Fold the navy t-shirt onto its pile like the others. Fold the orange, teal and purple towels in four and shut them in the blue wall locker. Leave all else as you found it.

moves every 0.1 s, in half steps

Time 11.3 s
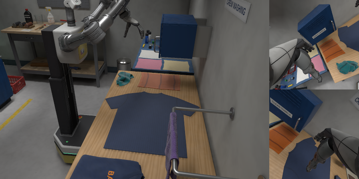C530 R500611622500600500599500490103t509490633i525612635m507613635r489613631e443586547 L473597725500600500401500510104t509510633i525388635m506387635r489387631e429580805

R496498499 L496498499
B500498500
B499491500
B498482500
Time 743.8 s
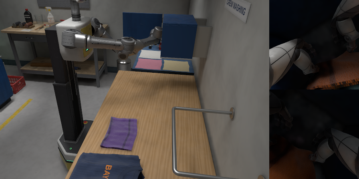C530 R602639665561579501578440485036t514524634i525577635m506577635r489577631e487623605 L602638697581555479444583501039t514478634i525423635m507423635r489423631e475680718

R497494497501500494500 L499492498500500494500t500497500
R497494497
R497496497500500498500 L498496500
hold
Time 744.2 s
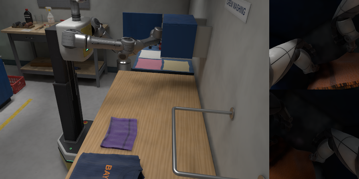C530 R602638665563578501577438485036t514524634i525577635m506577635r489577631e487623605 L602637697582553479446584501037t514476634i525423635m507423635r489423631e475680718

hold
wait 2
R495498495 L497496497
R494496492 L495496495
R494496492 L496496493
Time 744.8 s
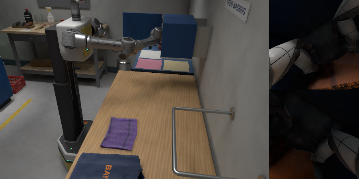C530 R602638665563577501577438485036t514524634i525577635m506577635r489577631e487623604 L602637697582553479446584501036t514476634i525423635m507423635r489423631e475680718

hold
hold
hold
R490490500 L494490499
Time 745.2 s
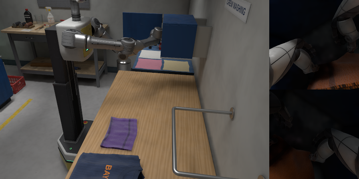C530 R602638664563578501577438485036t514524634i525577635m506577635r489577631e487623604 L602637696582553479446584501036t514476634i525423635m507423635r489423631e475680717

R484482498 L490482498
R471472499500500502500 L483472496
R459466500 L474468496500500498500
R444468502e505494470 L461472499
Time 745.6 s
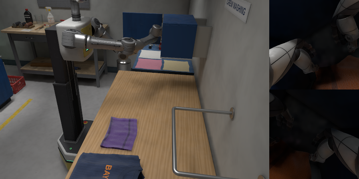C530 R597633665563578501577438485036t514525634i525577635m506577635r489577631e488622600 L599633696582553479446584501036t514476634i525423635m507423635r489423631e475680718

R431478503 L446478501
R424484506 L433484504500500498500
R420486507500500498500 L426488506
R418490506e500514477 L422492507
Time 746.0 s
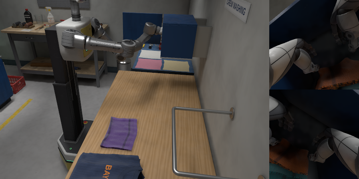C530 R582629666563577502577438485036t514525634i525577635m506577635r489577631e489625592 L586629697583552479447585501036t514476634i525423635m507423635r489423631e469684721

R420490505e499512481 L422492505498500500500
R423492501e499510487 L424492499
R422492497 L425492494
R422492491 L424492489501500502500
